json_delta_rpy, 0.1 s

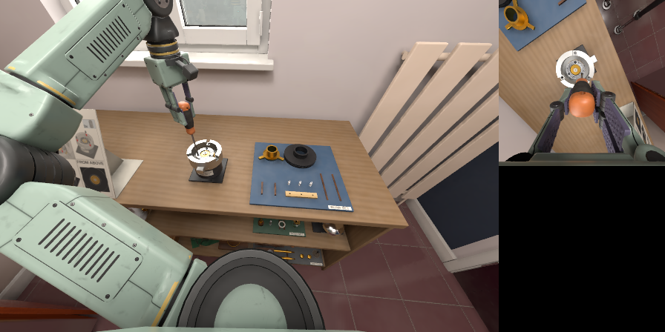R 666 193 264, 0 0 -100, -83 56 0, 31. Base. Camera 234 1 521, 67 1 -74, 1 -100 0

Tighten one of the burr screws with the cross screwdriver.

{"arm": {"position": {"x": 0.5, "y": 0.1, "z": -0.1}, "rotation": {"roll": 0.0, "pitch": 0.0, "yaw": -12.7}, "grip": 0.18}}
